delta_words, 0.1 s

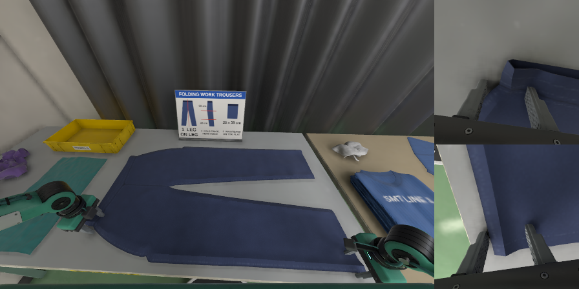R 454 617 96, 1 100 0, 4 0 100, 51. L -480 616 222, 0 100 0, 5 0 100, 53. Base. Head 0 42. Camera 631, 0 67 74, 100 0 0

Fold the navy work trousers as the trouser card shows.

R down 2 tipaway 0 open 1 L down 2 tipaway 0 open 1 B500500500
